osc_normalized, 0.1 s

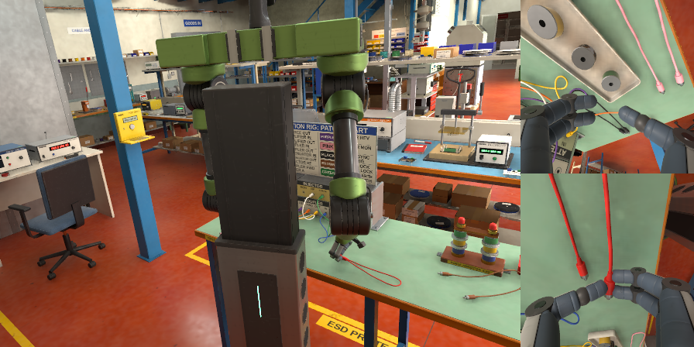R 239 -183 38, 11 25 -96, -91 41 0, 4, tips 0 -8 126, 12 13 130, -12 13 131. L 441 239 111, 25 12 -96, -42 91 0, 27, tips 0 22 129, 12 -21 131, -12 -22 131. Base. Camera -1006 -353 838, 88 33 -33, 32 -94 -9

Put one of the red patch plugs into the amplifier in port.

[0.060, 0.001, 0.146, -0.033, 0.002, -0.048, 1.00, 0.000, 0.000, 0.000, 0.000, 0.000, 0.000, 0.000, 0.000, 0.000, 0.000, 0.000, 0.000, 0.000, 0.000, 0.000, 0.57, 0.000, 0.000, 0.000, 0.000, 0.000, 0.000, 0.000, 0.000, 0.000, 0.000, 0.000, 0.000]
